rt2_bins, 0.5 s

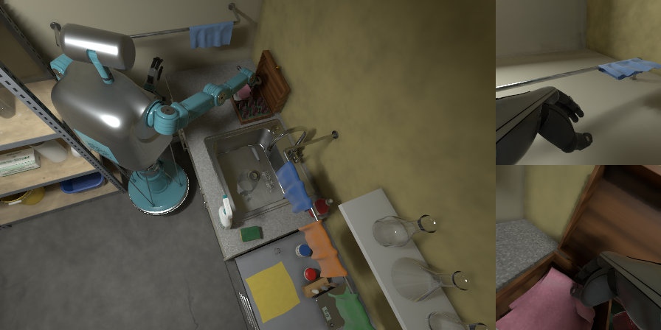R 697 -365 51, 7 21 -98, 81 -59 -7, 0, tips 16 45 122, 20 58 125, 4 55 124. L 427 101 191, 97 21 -11, -11 -2 -99, 33, tips 15 -23 124, 21 -71 125, 4 -71 125. Base. Camera -368 -679 1278, 42 6 -91, 45 -88 15

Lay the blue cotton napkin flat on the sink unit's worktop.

0 127 129 130 128 128 128 192 127 117 130 128 136 129 128 134 129 128 128 128 128 128 128 168 128 128 128 128 128 128 128 128 128 128 128 128
